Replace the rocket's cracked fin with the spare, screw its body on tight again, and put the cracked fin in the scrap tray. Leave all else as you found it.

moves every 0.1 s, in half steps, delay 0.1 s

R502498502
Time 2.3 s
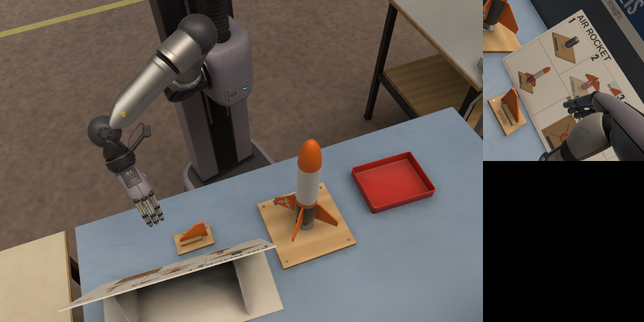C553 R429707377500600500552500415080t513490603i518589604m503590605r489590602e465643445

R502496502
R502488502e500490500
R500478502e500478500
R500464502e500464498
R500454502e500454498
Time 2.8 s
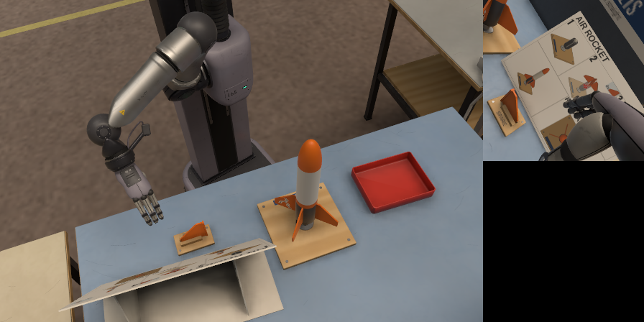C553 R429705377500600500552500415080t513490603i518589604m503590605r489590602e465642445

R500442502e500446500
R502432502e500442502
R502428502e501440504
R502432502e500442502
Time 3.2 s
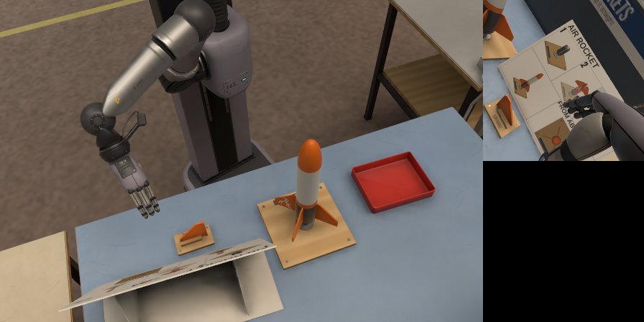C553 R429696377500600500552500415080t513490603i518589604m503590605r489590602e465634446

R500438500e500444500
R500444500e498444498
R502446500e500444500
R502444502e500444500
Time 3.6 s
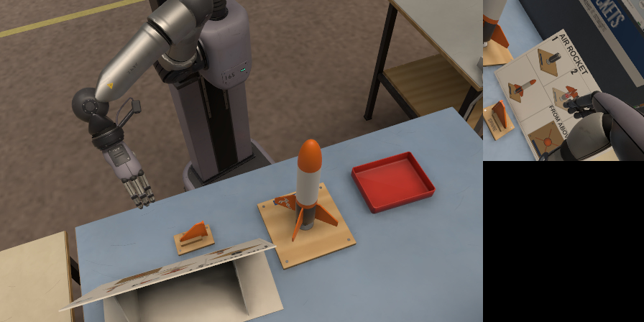C553 R429686377500600500552500415080t513490603i518589604m503590605r489590602e465624446

R502444502e500444500
R502442502e500444500
R500444502e500444500
R500442502e500444500
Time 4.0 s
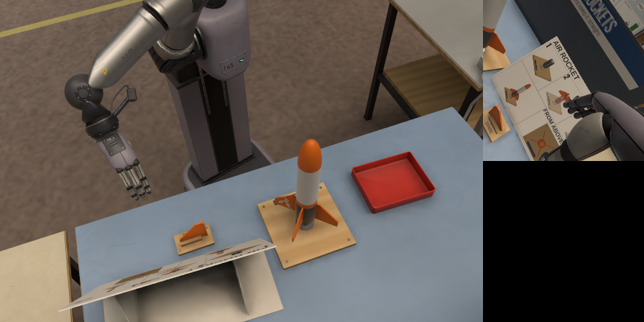C553 R429677377500600500552500415080t513490603i518589604m503590605r489590602e465615446

R502442502e500444500
R502444502e500444500
R502444502e500444500
R502444502e500444500
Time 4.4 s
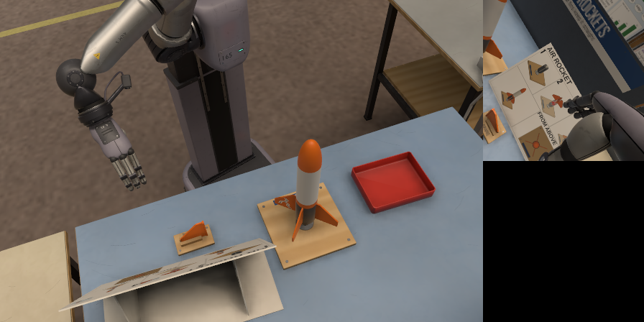C553 R429668377500600500552500415080t513490603i518589604m503590605r489590602e465606446

R500442502e500444500
R502442502e500444500
R502444502e500444500
R502442502e500444500
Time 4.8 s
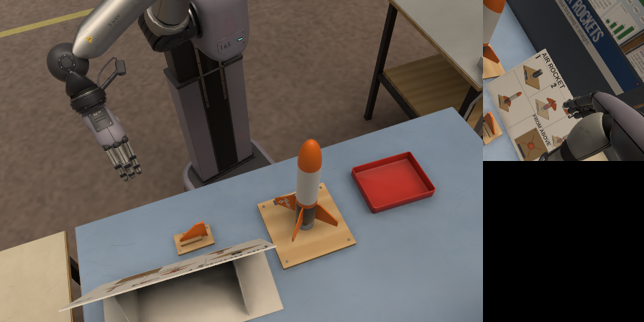C553 R429659377500600500552500415080t513490603i518589604m503590605r489590602e465597446

R502442502e500444500
R500446502e500444500
R500454502e499446496
R502466502e499456496
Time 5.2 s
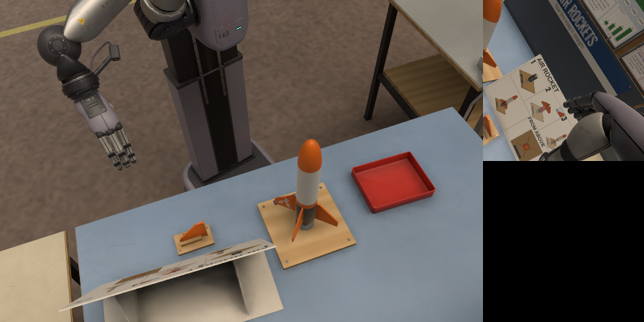C553 R429650377500600500552500415080t513490603i518589604m503590605r489590602e465588446

hold
hold
R503496504
hold
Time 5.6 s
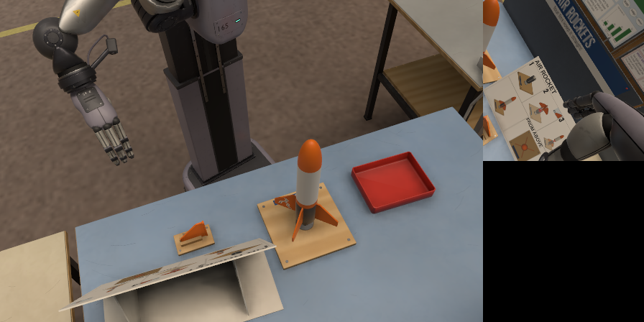C553 R429647377500600500552500415080t513490603i518589604m503590605r489590602e465583445

hold
B500501499
B502507496
B506516491
B510527485
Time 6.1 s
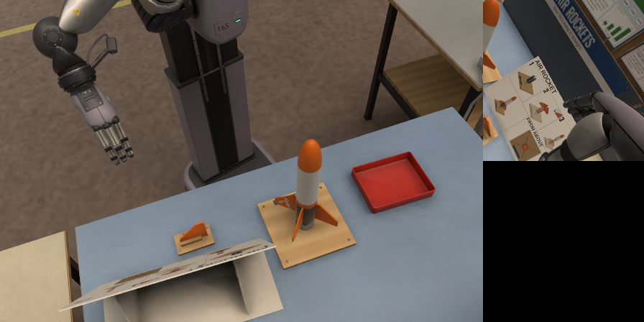C553 R429647378500600500552500414080t513490603i518589604m503590605r489590602e465583446

R511496502 B514536478
B518545473
B521553469
B523559465
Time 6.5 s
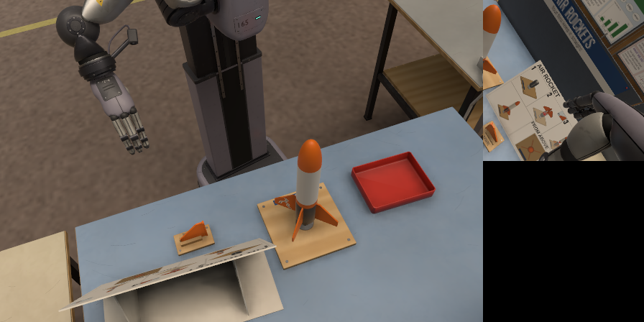C553 R438647383500600500546500411080t513490603i518589604m503590605r489590602e477583449

B524563462
B526565461
B526567460
B526566460
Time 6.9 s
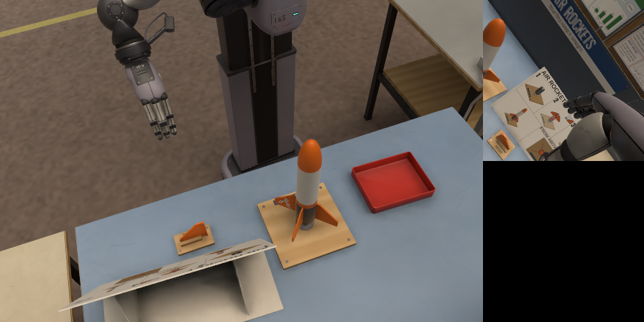C553 R452647391500600500536500407080t513490603i518589604m503590605r489590602e496583452

B525564462
B524560465
B521554468
B518547472
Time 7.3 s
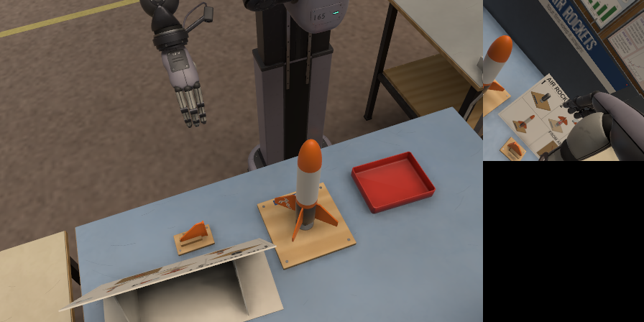C553 R467647397500600500526500403080t513490603i518589604m503590605r489590602e518583453

B515538477
B511529482
B507519488
B503509494
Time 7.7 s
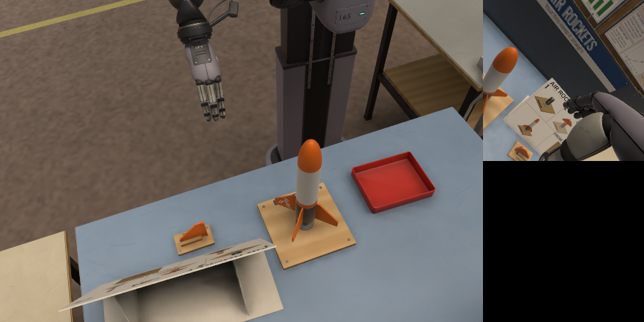C553 R476647400500600500520500402080t513490603i518589604m503590605r489590602e531583452

hold
hold
hold
hold
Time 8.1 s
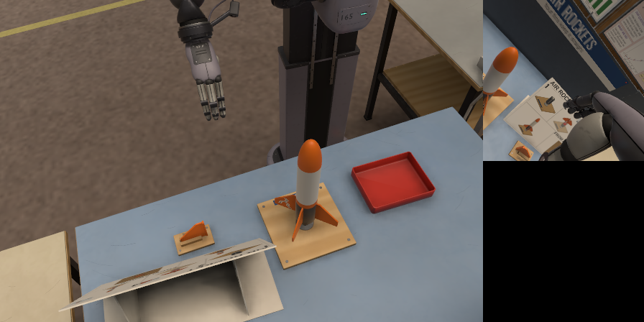C553 R475647401500600500519500402080t513490603i518589604m503590605r489590602e533583452

hold
E507506
E528523
E554546
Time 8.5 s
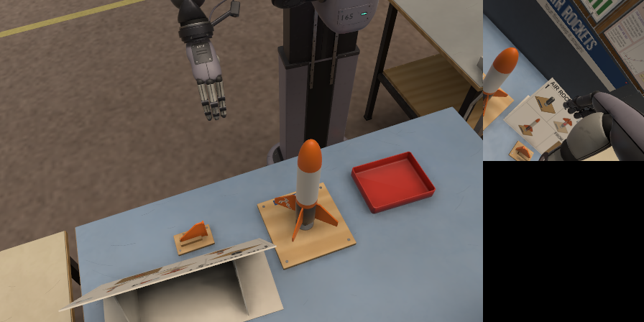C553 R476647400500600500519500402080t513490603i518589604m503590605r489590602e533583452

E572561
E569558
hold
hold
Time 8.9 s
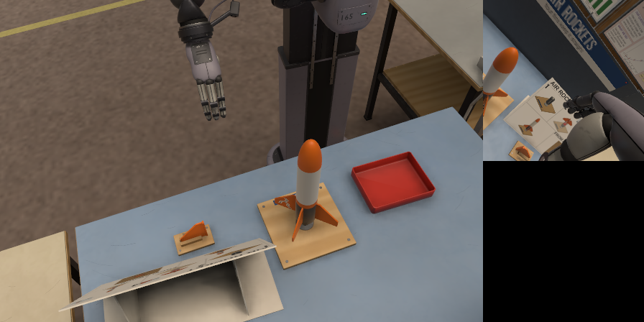C553 R476647400500600500519500402080t513490603i518589604m503590605r489590602e533583452

hold
hold
hold
hold
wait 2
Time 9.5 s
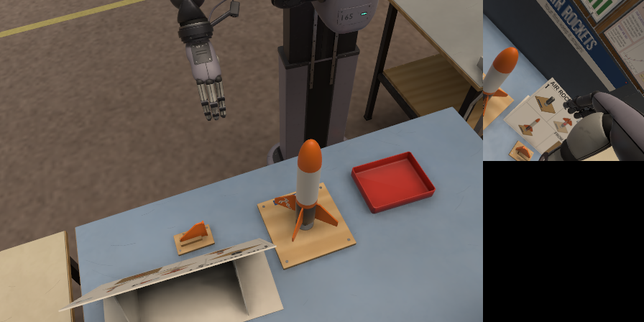C553 R476647400500600500519500402080t513490603i518589604m503590605r489590602e533583452

R498500502500500502500
R492502503499502506500
R485504505500504510500e499498504
R474506505499508516500e497494509
R463508509498510523500e496492511
R451512513499512531500e496492511
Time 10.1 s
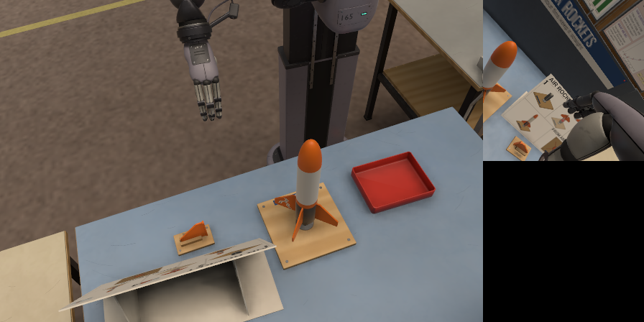C553 R473648401496600500518501402080t513490603i518589604m503590605r489590602e532582453

R440512519500514536500e496492513
R431512525502516542500e495490515
R424510532505518548500e495490517
R418508541508520554500e493488519
